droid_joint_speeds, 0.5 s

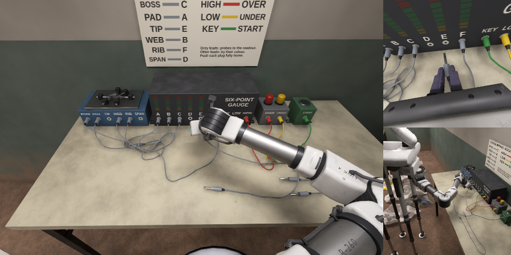R joints 51 87 -89 129 -126 67 56, 737 155 867, 59 30 -75, 47 -88 1, 13. Torso joints 559. Base. Head 20 44. Camera 248 28 1355, 68 24 -69, 34 -94 0

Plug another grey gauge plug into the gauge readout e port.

[-0.16, -0.04, -0.04, -0.14, -0.13, 0.12, 0.20, 1.00, 0.000, 0.000, 0.000, 0.000, 0.00, 0.00]
